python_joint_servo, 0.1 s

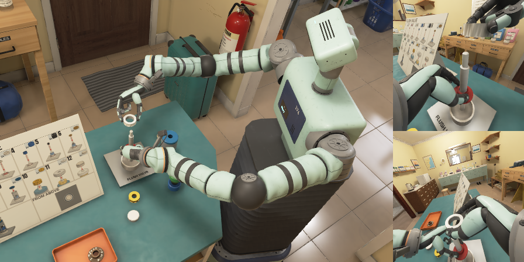R joints 60 29 -24 80 84 -62 71, 632 -24 237, -4 87 -50, 100 4 0, 23, tips 13 15 104, 13 63 106, 5 38 52. L joints 92 42 -99 77 78 -13 91, 628 4 115, -3 -70 -71, -100 4 0, 12, tips 13 -23 104, 13 -56 105, 6 -38 53. Torso joints 282. Base. Camera 667 738 1105, -21 -61 -76, -98 16 15
right.servo_j([1.047, 0.512, -0.412, 1.397, 1.472, -1.083, 1.237])
right.gripper.move(0.023)
right.move_thumb(0.013, 0.015, 0.104)
right.move_index(0.013, 0.063, 0.106)
right.move_middle(0.005, 0.038, 0.052)
left.servo_j([1.602, 0.727, -1.728, 1.348, 1.361, -0.230, 1.584])
left.gripper.move(0.012)
left.move_thumb(0.013, -0.023, 0.104)
left.move_index(0.013, -0.056, 0.105)
left.move_middle(0.006, -0.038, 0.053)
torso.move(0.282)
base.move(0.000, 0.000, 0.000)

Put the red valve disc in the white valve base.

right.servo_j([1.039, 0.481, -0.434, 1.406, 1.419, -1.058, 1.261])
right.gripper.move(0.008)
right.move_thumb(0.014, 0.023, 0.103)
right.move_index(0.014, 0.055, 0.104)
left.servo_j([1.493, 0.677, -1.681, 1.279, 1.238, -0.208, 1.605])
left.gripper.move(0.000)
left.move_thumb(0.013, -0.030, 0.102)
left.move_index(0.014, -0.050, 0.103)
